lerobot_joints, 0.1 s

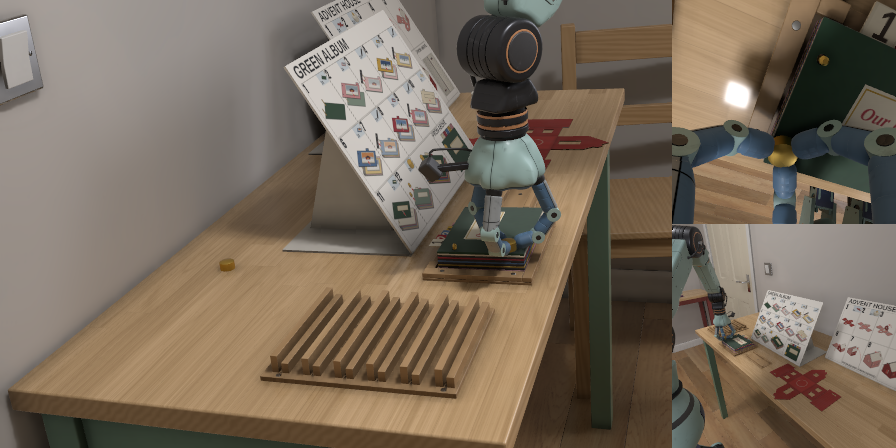R joints -46 37 98 -11 38 153, 336 383 34, 1 0 -100, -15 -99 -1, 15, tips 0 -17 131, 13 7 131, -13 8 131. Torso joints 243. Base. Camera 107 1459 503, 36 -86 -35, -93 -35 -11
{"j1.pos": -46.5, "j2.pos": 37.0, "j3.pos": 98.1, "j4.pos": -11.0, "j5.pos": 38.5, "j6.pos": 153.4, "grip.pos": 11, "thumb_x.pos": 0.0, "thumb_y.pos": -16.6, "thumb_z.pos": 131.1, "index_x.pos": 13.3, "index_y.pos": 7.3, "index_z.pos": 131.0, "middle_x.pos": -12.7, "middle_y.pos": 8.0, "middle_z.pos": 131.1, "t1.pos": 243.4, "forward.pos": 0.0, "left.pos": 0.0, "turn_left.pos": 0.0}

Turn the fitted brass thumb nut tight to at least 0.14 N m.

{"j1.pos": -46.6, "j2.pos": 37.0, "j3.pos": 98.1, "j4.pos": -11.2, "j5.pos": 38.6, "j6.pos": 168.1, "grip.pos": 0, "thumb_x.pos": 0.0, "thumb_y.pos": -15.7, "thumb_z.pos": 130.1, "index_x.pos": 11.4, "index_y.pos": 5.8, "index_z.pos": 129.5, "middle_x.pos": -11.2, "middle_y.pos": 6.5, "middle_z.pos": 129.6, "t1.pos": 243.4, "forward.pos": 0.0, "left.pos": 0.0, "turn_left.pos": 0.0}
